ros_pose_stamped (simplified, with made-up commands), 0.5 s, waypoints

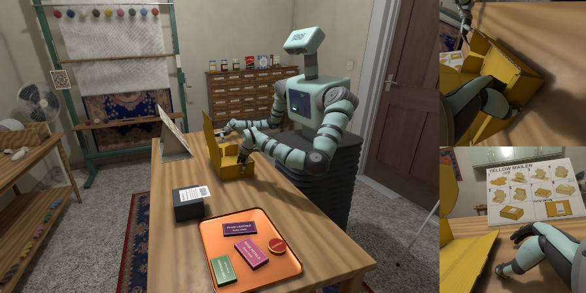R 484 -335 20, 35 74 -57, 93 -33 15, 57, tips 13 5 105, 18 74 106, 4 74 105. L 473 103 33, 25 30 -92, -7 95 30, 6, tips 13 -32 103, 18 -50 104, 4 -51 106. Base. Camera 788 1000 576, -22 -90 -39, -96 26 -6
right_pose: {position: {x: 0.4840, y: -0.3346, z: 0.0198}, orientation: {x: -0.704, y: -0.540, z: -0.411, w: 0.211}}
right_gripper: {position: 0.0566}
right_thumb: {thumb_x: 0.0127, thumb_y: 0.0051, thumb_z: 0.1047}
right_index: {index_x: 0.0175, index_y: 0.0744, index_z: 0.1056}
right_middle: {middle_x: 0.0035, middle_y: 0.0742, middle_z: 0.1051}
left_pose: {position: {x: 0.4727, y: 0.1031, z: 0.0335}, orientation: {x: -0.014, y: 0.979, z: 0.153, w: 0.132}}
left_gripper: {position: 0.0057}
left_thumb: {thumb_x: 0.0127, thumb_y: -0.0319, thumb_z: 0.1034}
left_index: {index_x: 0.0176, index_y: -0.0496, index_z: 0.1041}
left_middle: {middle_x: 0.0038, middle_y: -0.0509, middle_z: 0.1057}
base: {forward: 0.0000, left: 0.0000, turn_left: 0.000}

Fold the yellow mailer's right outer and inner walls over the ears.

right_pose: {position: {x: 0.4838, y: -0.3041, z: 0.0252}, orientation: {x: -0.704, y: -0.540, z: -0.411, w: 0.211}}
right_gripper: {position: 0.0575}
right_thumb: {thumb_x: 0.0129, thumb_y: 0.0046, thumb_z: 0.1047}
right_index: {index_x: 0.0174, index_y: 0.0747, index_z: 0.1056}
right_middle: {middle_x: 0.0037, middle_y: 0.0745, middle_z: 0.1051}
left_pose: {position: {x: 0.4728, y: 0.1033, z: 0.0326}, orientation: {x: -0.015, y: 0.979, z: 0.157, w: 0.133}}
left_gripper: {position: 0.0000}
left_thumb: {thumb_x: 0.0143, thumb_y: -0.0470, thumb_z: 0.0973}
left_index: {index_x: 0.0169, index_y: -0.0357, index_z: 0.0981}
left_middle: {middle_x: 0.0039, middle_y: -0.0479, middle_z: 0.1049}
base: {forward: 0.0001, left: -0.0001, turn_left: 0.000}
